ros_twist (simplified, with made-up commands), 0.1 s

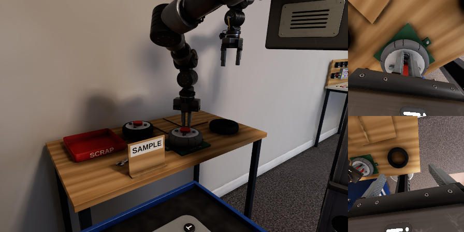R 440 -300 1170, 0 0 -100, -19 -98 0, 110. L 483 9 915, 0 0 -100, -92 -38 0, 13. Base. Camera -58 769 1255, 60 -74 -30, -78 -63 1

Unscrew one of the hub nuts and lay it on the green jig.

right_twist: {linear: {x: 0.000, y: 0.000, z: 0.000}, angular: {x: 0.00, y: 0.00, z: 0.00}}
right_gripper: {position: 0.110}
left_twist: {linear: {x: 0.003, y: 0.002, z: 0.000}, angular: {x: 0.00, y: -0.01, z: 2.09}}
left_gripper: {position: 0.010}
cmd_vel: {linear: {x: 0.000, y: 0.000}, angular: {z: 0.00}}
